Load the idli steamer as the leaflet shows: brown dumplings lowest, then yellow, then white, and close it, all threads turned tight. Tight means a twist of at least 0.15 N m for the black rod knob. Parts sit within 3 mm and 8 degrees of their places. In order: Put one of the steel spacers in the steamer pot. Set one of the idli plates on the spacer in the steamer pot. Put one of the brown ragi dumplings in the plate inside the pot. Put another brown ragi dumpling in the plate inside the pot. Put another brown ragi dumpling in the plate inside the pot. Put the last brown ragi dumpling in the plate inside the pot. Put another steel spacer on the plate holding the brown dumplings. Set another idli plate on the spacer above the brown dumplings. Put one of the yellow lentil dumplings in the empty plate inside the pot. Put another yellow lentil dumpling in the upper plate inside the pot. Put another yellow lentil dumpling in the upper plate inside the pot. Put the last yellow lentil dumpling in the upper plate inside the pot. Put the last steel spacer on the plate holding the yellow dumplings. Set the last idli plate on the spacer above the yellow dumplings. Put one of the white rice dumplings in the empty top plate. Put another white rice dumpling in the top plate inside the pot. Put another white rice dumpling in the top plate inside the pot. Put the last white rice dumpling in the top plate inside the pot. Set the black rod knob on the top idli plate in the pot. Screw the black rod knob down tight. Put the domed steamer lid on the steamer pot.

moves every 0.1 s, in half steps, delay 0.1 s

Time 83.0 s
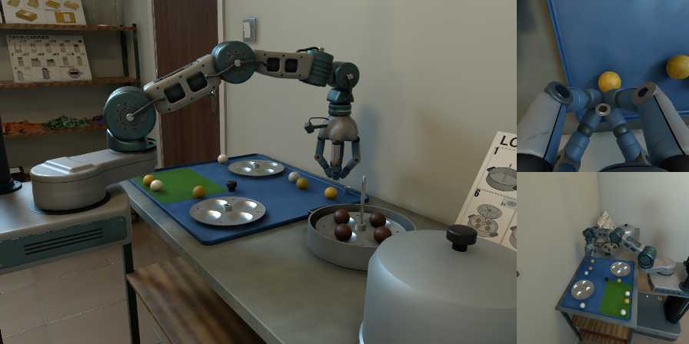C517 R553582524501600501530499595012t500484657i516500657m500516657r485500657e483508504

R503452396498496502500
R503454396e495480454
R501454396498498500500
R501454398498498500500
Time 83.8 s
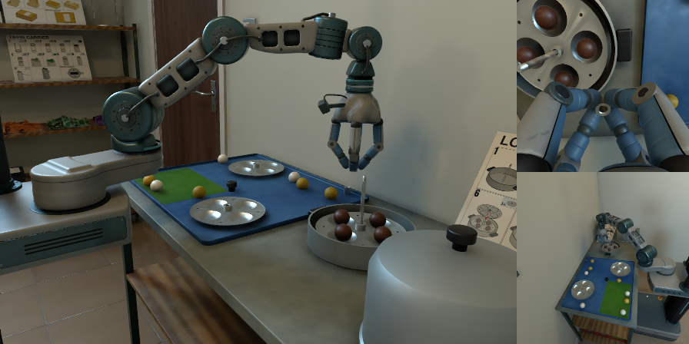C517 R554562480500600500526500596012t500484657i516500657m500516657r485500657e482497483

R505470416
R502482432
R501492450e504488470
R500500470500498500500e503494482
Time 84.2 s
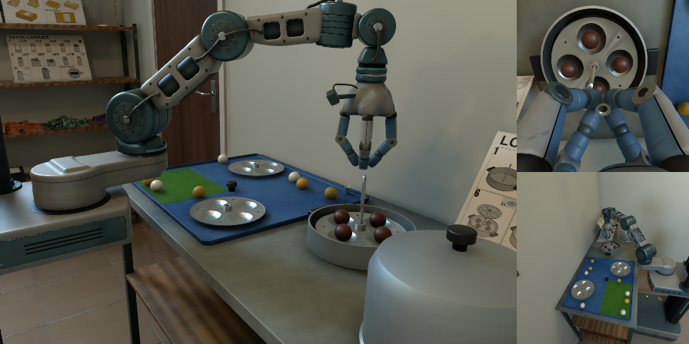C517 R555556461500600500525500597012t500484657i516500657m500516657r485500657e484495473

Re502500494
hold
R500500502
hold
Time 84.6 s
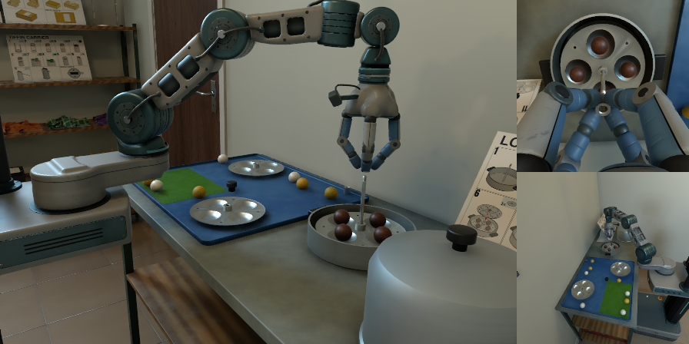C517 R555556458500600500524500597012t500484657i516500657m500516657r485500657e484494471

hold
R500504500500500498500
R498508500500500496500
R498510500500500494500
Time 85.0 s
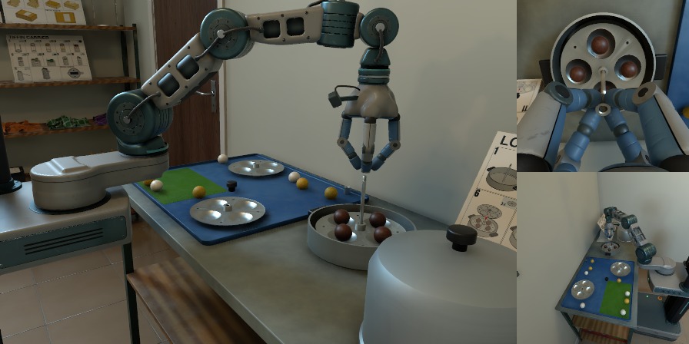C517 R555557458501600500524500597012t500484657i516500657m500516657r485500657e484494471

R498510500
R500512500
R502512500498500502500m501484492r515499492
R500510500498500504500m501484492
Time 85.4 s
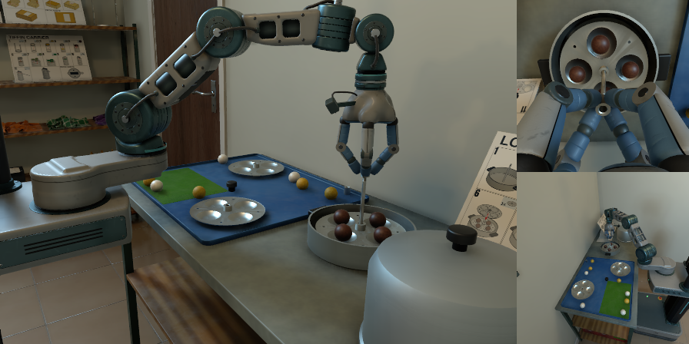C517 R555559458503600500524499597012t500484657i516500657m500515657r485500657e482494472

R500506500i483499491m501484492r515499492
hold
hold
hold
R500522502
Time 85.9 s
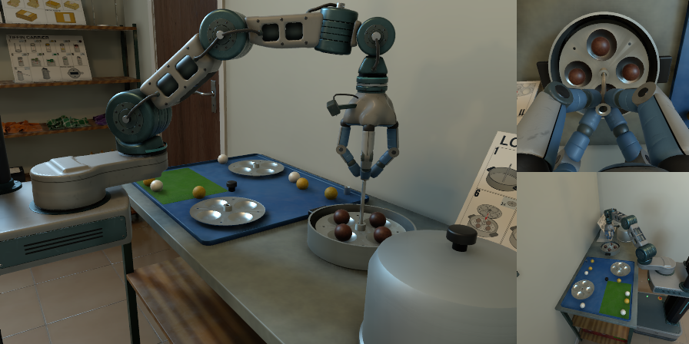C517 R554560457501600499524500597012t500484657i516500657m500516657r485500657e483495472

R500546502
R500570500502502502500
R500582500
R500578502
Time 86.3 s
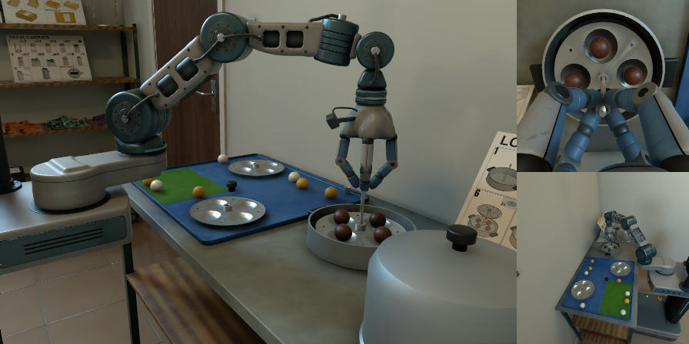C517 R555569458501600500525500597012t500484657i516500657m500515657r485500657e484497472

R500566502
R500548500
R500534500t500509496i483499490m501484491r515499492
R500518502
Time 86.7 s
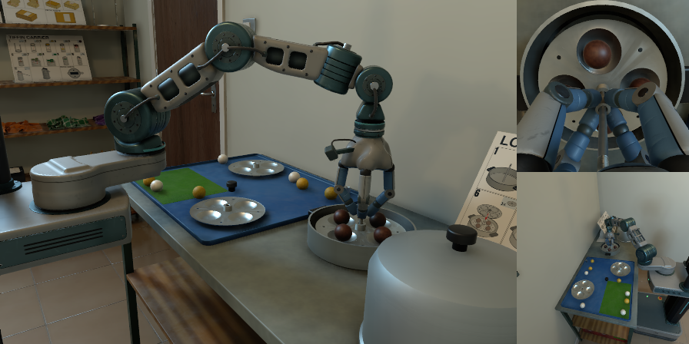C517 R555583458500600500525500597012t500484657i516500657m500515657r485500657e486501472

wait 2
Rt500507497i487499493m501488494r512499494
Rt500502499i496500498m500496498r504500498
Rt500499500i501500500m500501500r499500500
Rt500497500i503500500m500503500r497500500
R500500500t500495500i505500500m500505500r495500500
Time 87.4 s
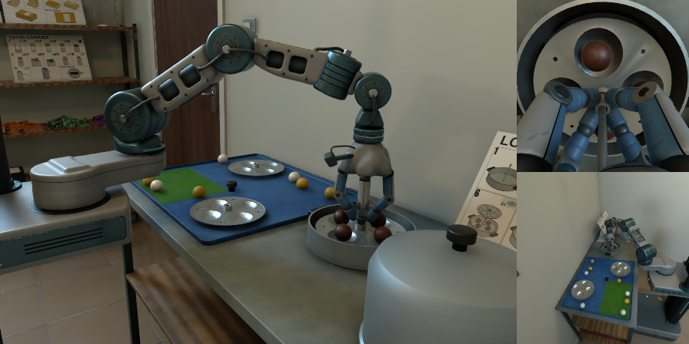C517 R555585458500600500525500597014t500483657i517500657m500516657r484500657e486501472

Rt500492500i508500500m500509500r491500500
Rm500507500r493500500
Rt500497500i504500500
R500496498
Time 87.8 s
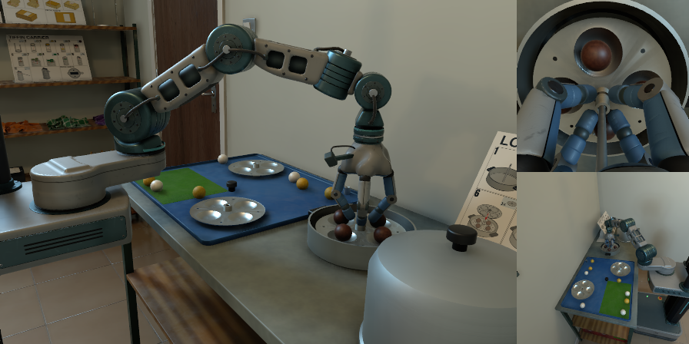C517 R555586458500600500525500597029t500476657i524500657m500523657r476500657e486501472

R500474500
R500448500
R500422500
R500406500e486478501
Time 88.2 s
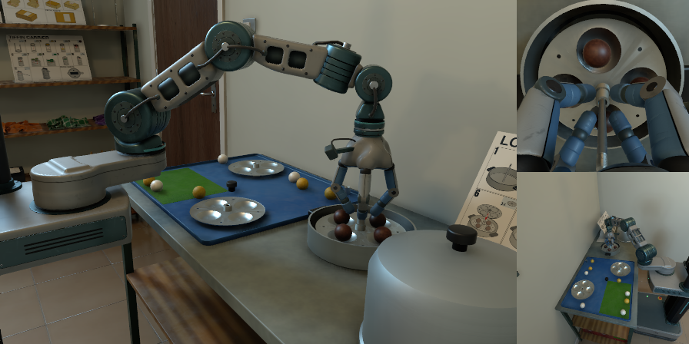C517 R555580458501600500525500597031t500475657i525500657m500525657r475500657e485499472

R497396508500498496500e478472505
R489400523501498492500e470466508
R477424552
R465454578
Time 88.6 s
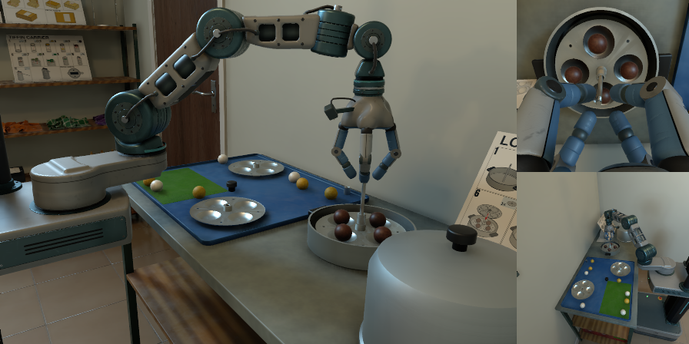C517 R554560460504600500524499597031t500475657i525500657m500525657r475500657e480493473

R460482599500498504500
R459496603500498506500
R458508601501498508500
R458516601498500506500
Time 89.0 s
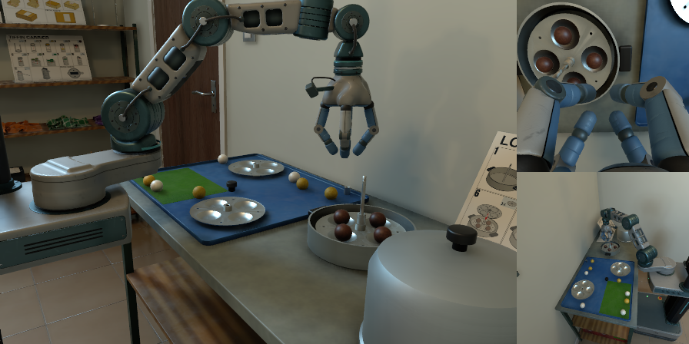C517 R546554479503600501523499597031t500475657i525500657m500525657r475500657e472488483

R459520603498500504500
R459522603500498502500
R458522599
R460522599500498500500e467504548
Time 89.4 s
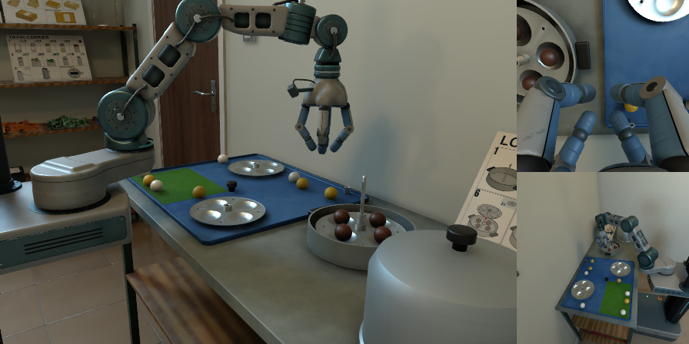C517 R537558500500600500523500597031t500475657i525500657m500525657r475500657e465486494

R458522601
R458524601500498500500
R458524599
R458524599
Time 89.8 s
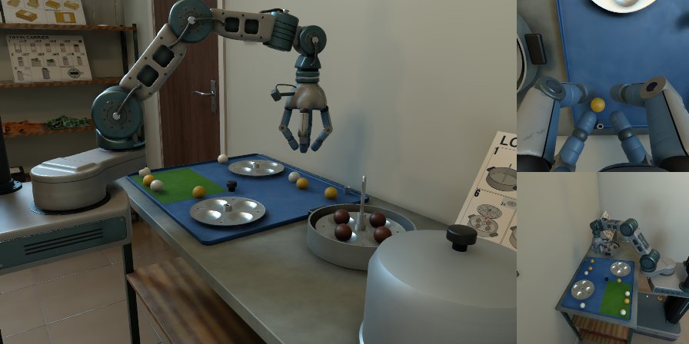C517 R528562521500600500522500598031t500475657i525500657m500525657r475500657e459487504

R458522601500498500500
R458522601
R460522601
R458524601502498500500e485524549
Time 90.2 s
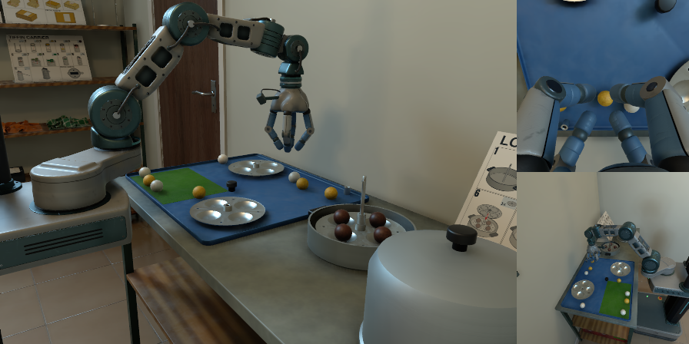C517 R519567542500600500521500598031t500475657i525500657m500525657r475500657e455489513

R458524599
R458524599500498500500
R460524599
R460526599502498500500
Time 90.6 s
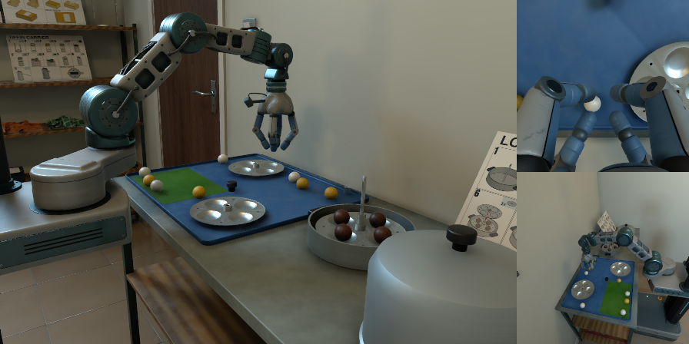C517 R510572563500600500520500598031t500475657i525500657m500525657r475500657e452494524

R458526599
R460526595
R467528582
R474528568500498500500
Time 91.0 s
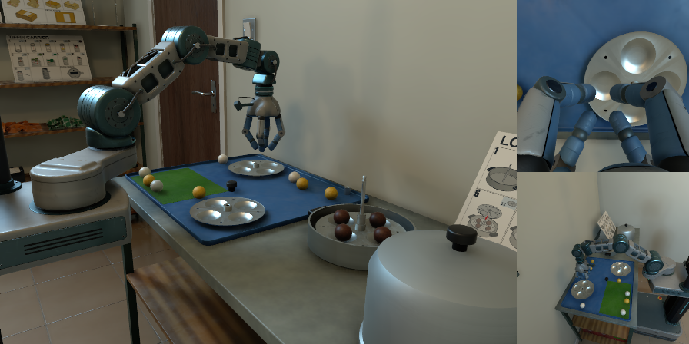C517 R502578584500600500519500598031t500475657i525500657m500525657r475500657e451501534

R481524549
R488520533
R493512514
R498504504
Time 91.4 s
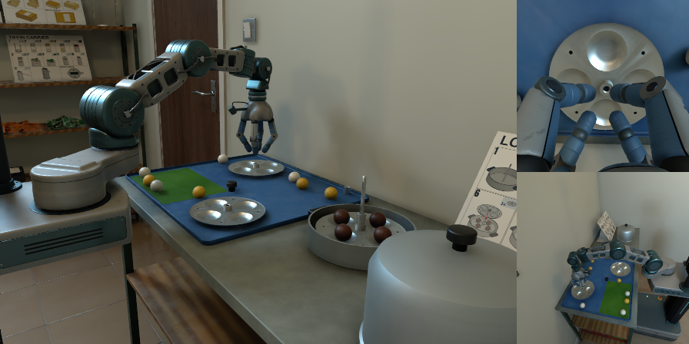C517 R497583595500600499518501598031t500475657i525500657m500525657r475500657e451509541

hold
hold
R500500500
R500510500
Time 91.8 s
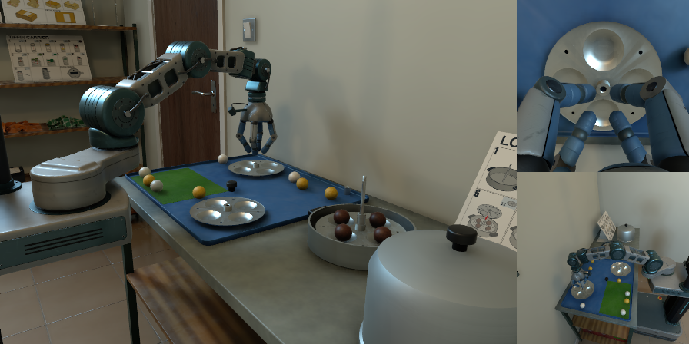C517 R497584596500600500518500598031t500475657i525500657m500525657r475500657e451509541

R500526500502502500500
R500540500
R500546500e496520506
R500542500
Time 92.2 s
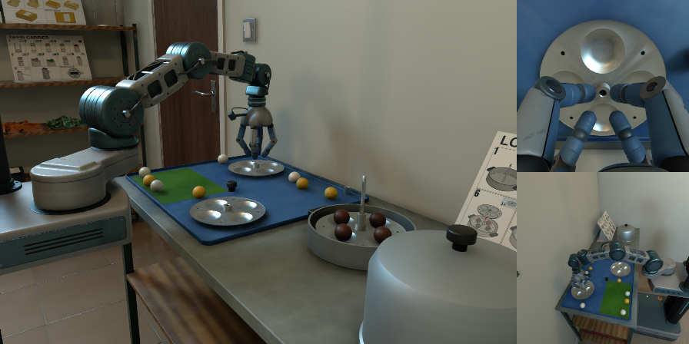C517 R497588596500600500519500598031t500475657i525500657m500525657r475500657e452510541

R500532500
R500520500
hold
hold
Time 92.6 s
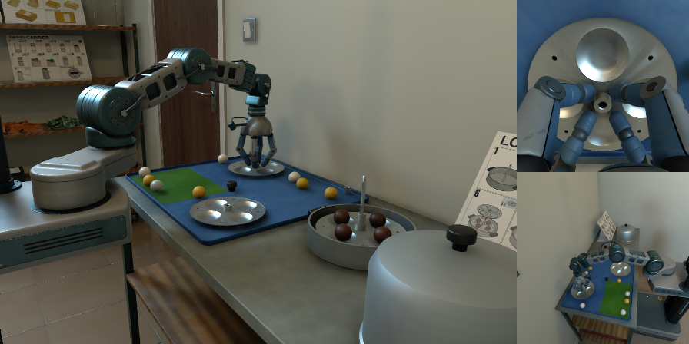C517 R497596596500600500519500598031t500475657i525500657m500525657r475500657e451514542

hold
hold
Rt500505500i495500500m500496500r504500500
hold
Rm500496500r504500500
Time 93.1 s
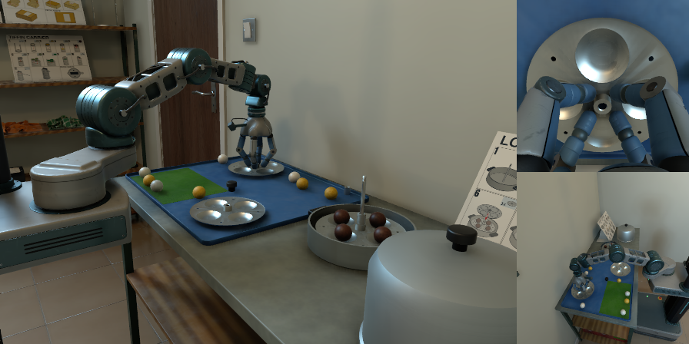C517 R497596596500600501519500598029t500476657i524500657m500524657r475500657e451514543

Rt500505500i495500500m500496500r505500500
Rt500500501i495500500m500496500
Rt500499500i498500500m500496500r505500500
Ri500500499m500498500r499500500
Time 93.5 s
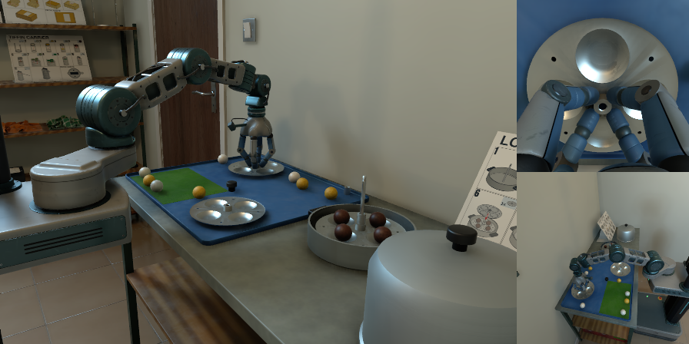C517 R497596596500600501519500598020t500480658i519500658m500519657r480500658e451513542

Rt500509496i489500495m500491496r509500495
Rt500515493i480500489m500482490r519500489
Rt500515493i479500489
Rt500513494i481500490m500482490
hold
R503490492
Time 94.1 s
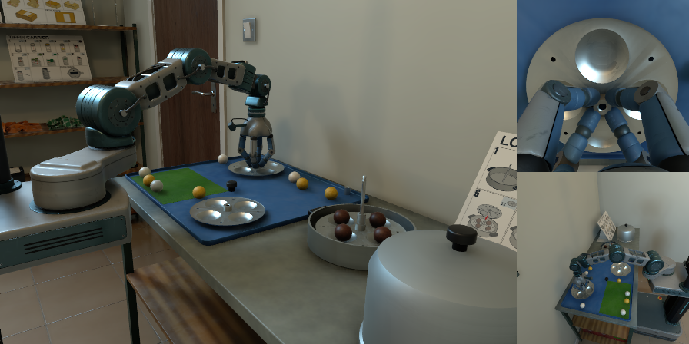C517 R497596596500600500519500598016t500482657i517500657m500517657r482500657e451514543

R509472479
R519458457
R530454430t500514493i480500489m500481489r519500490
R536456411t500515492i477500487m500479487r522500488
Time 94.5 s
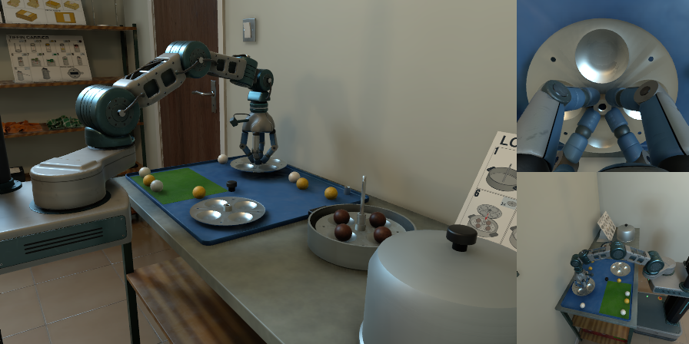C517 R500590590500600501519499598016t500482657i517500657m500517657r482500657e451509540

R538458403498498500500t500517491i475500485m500477486r524500486
R540462401t500518490i474500484m500476485r525500485
R542464399
R542466399e507470449
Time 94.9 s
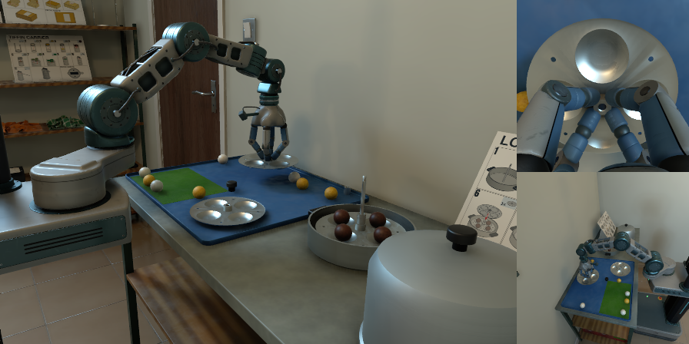C517 R508582570500600501518499598016t500482657i517500657m500517656r482500656e452498529

R542466399e507478451
R540466401
R542466399
R542466399
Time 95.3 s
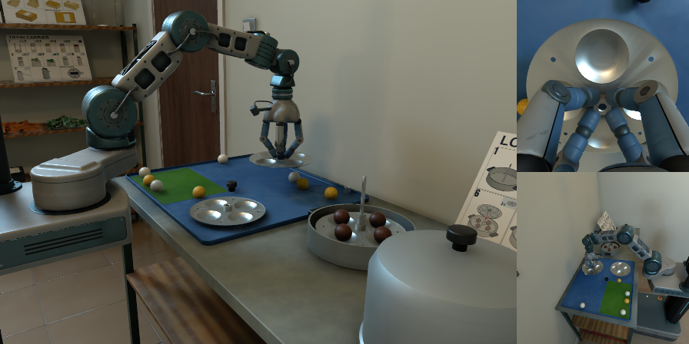C517 R517575549500600500518500598016t500482657i517500657m500517656r482500656e454492518

R542466401500498500500
R542466401
R542466399
R540466399
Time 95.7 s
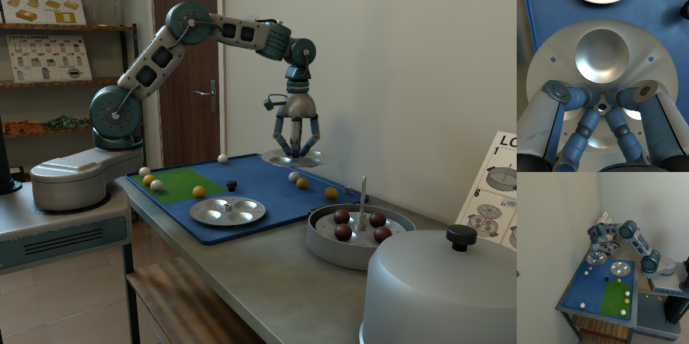C517 R526568527500600501517499599016t500482657i517500657m500517656r482500656e457488508

R540466401498500500500
R540466399e527502460
R542466399e529506460
R542468401500498500500t500518491i474501484r524501486
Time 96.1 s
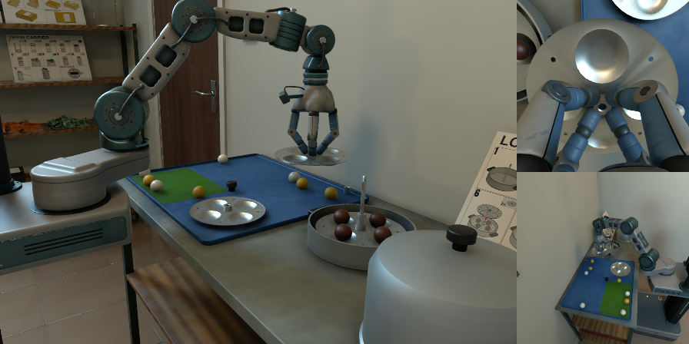C517 R534561506500600500517500599016t500482657i517500657m500517656r482500656e462487498

R542468401
R542470399
R542470399i474501484r525501486
R542474399i474501484r524501486
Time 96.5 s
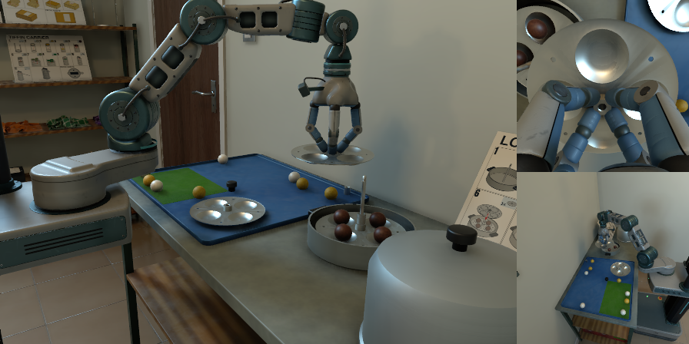C517 R543554485500600500516500599016t500482657i517500657m500517656r482500657e470487488

R542478399i474501484r524501486
R538486405i474501484r524501486
R533496418i474501484r524501486
R526508440i474501484r524501486
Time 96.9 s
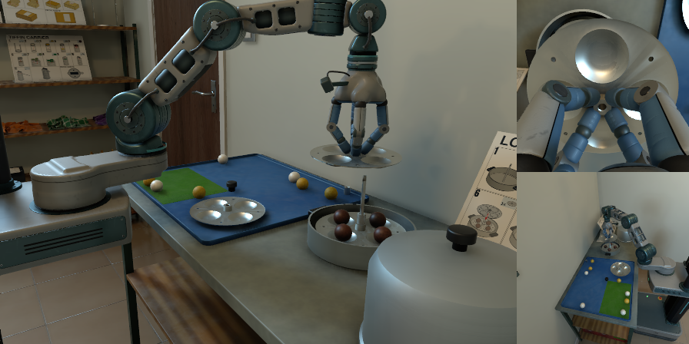C517 R551551465500600500516500599016t500482657i517500657m500517656r482500657e479490476

R516518463i474501484r524502486
R509518479t500518490i474502484r524502486
Ri474502484r524502486
Ri474502484r524502486
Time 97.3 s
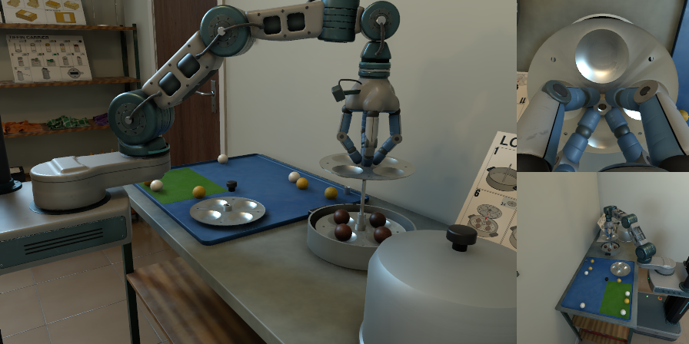C517 R555554458500600500516500599016t500482657i517500657m500517656r482500657e484493470

Ri474502484r524502486
Ri474502484r524502486
Ri474502484r524502486
R498504500498498498500i474502484m499476486r524502486
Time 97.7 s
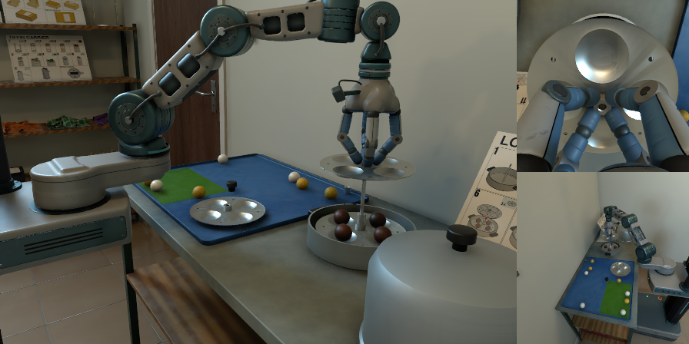C517 R555554457500600500516500599016t500482657i517500657m500517656r482500657e484493470

R496508502500500496500i474502484r524502486
R496510502500500494500i474502484r524502486
R496510500i474502484m499476486r524502486
R498510500500500500500i474502484m499476486r524502486
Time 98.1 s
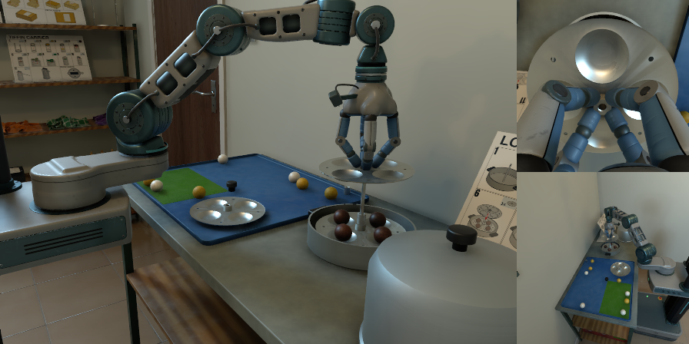C517 R554556458503600500515500599016t500482657i517500657m500517657r482500657e482493471

R500510502500500504500i474502484m499476486r524502486
R500510500i474502484m499476486r524502486
Ri474502484m499476486r524502486
Ri473502484m499476486r524502486
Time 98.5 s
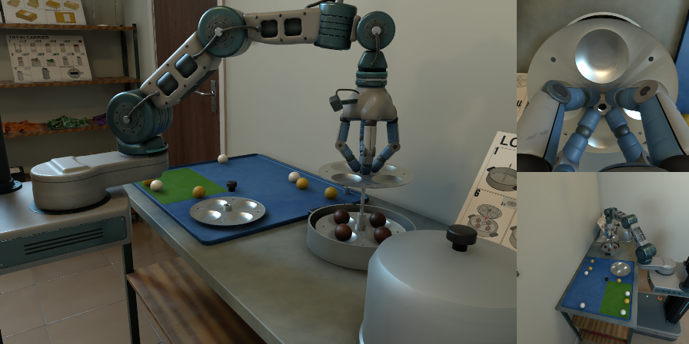C517 R554558458501600500515500599016t500482657i517500657m500517657r482500657e482493472

R500498500i473502484m499476486r524502486
Ri474502484m499476486r524502486
Ri474502484m499476486r524502486
R500512500i474502484m499476486r524502486
R500532500500500502500i474502484m499476486r524503486
R502552500i474503484m499476486r524503486e510522503
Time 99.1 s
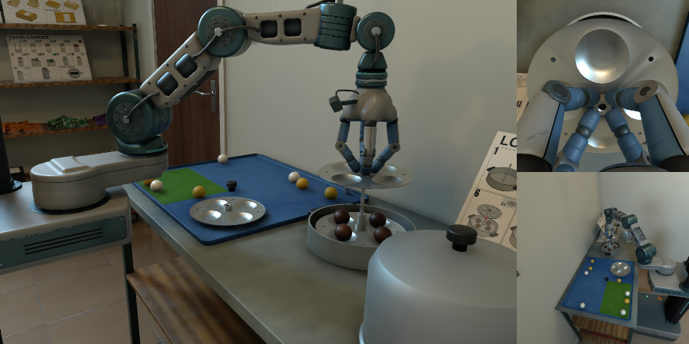C517 R554559458502600500516500599016t500482657i517500657m500517657r482500657e482494472

R502562500500502502500i474503484m499476486r524503486
R500560500i474503484m499476486r524503486
R500552500i474503484m499476486r524503486
R500538500i474503484m499476486r524503486
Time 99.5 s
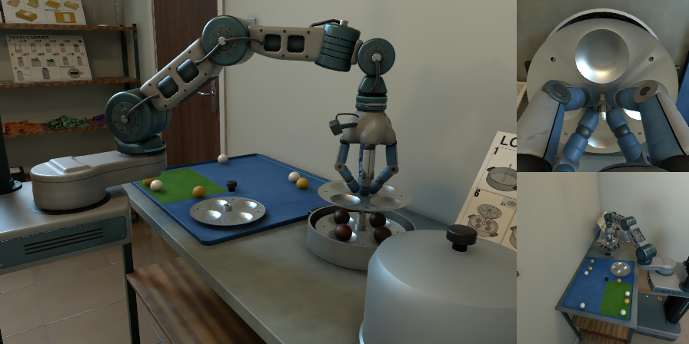C517 R554571458500600500516500599016t500482657i517500657m500517657r482500657e484498472

R500526500i473503484m499476486r524503486
R500514500i473503484m499477486r524503486
Ri473503484m499477486r524503486
Ri473503484m499477486r524503486
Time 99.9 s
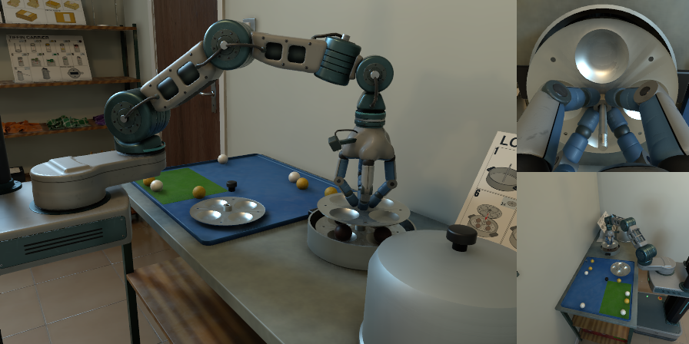C517 R555578458500600500516500599016t500482657i517500657m500517657r482500657e485500472

Ri473503483m499476486r524503486
Ri473503483m499477486r524503486
R500500500t500511494i483502491m499485492r515502492
Rt500502499i497500499m500497499r503500499
Rt500498500i502500500m500502500r498500500
Rt500496500i504500500m500504500r496500500
Rt500492500i508500500m500508500r492500500
Rt500487500i514500500m500513500r487500500
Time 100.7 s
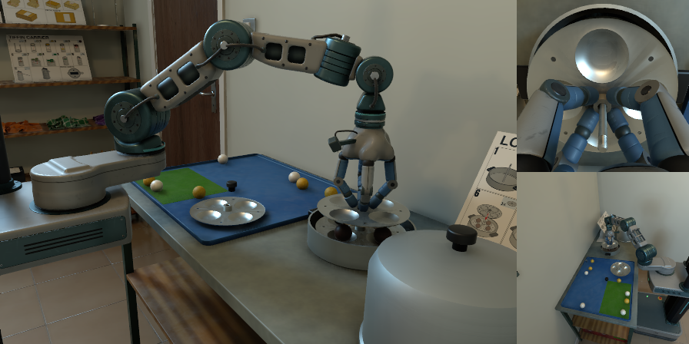C517 R555578458500600500516500599021t500479657i520500657m500519657r480500657e485500472

Rt500491500i511500500m500511500r490500500
Ri506500500m500507500r494500500
hold
hold
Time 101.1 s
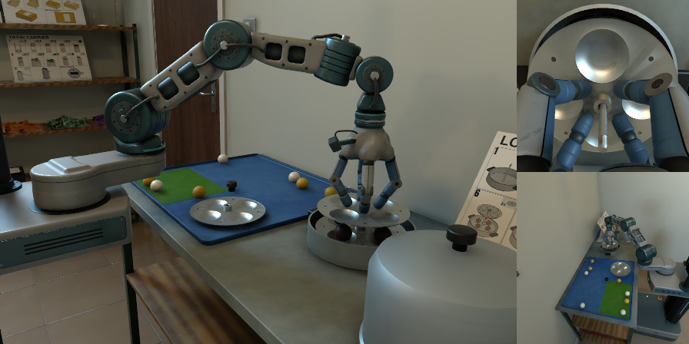C517 R555578458500600500516500599044t500468657i531500657m500531657r469500657e485500472

R498490500
R500468500
R500444500
R498420502500500496500
